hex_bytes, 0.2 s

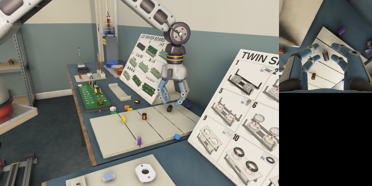R 130 292 662, 1 100 1, 87 -1 -50, 31, tips 19 -24 146, 18 24 147, -18 24 147, -18 -24 147. Base. Camera 339, 0 37 93, 100 0 0

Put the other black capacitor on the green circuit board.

7FC8028787FC7F47F1C0D800800800800800800800800800800800800800800800
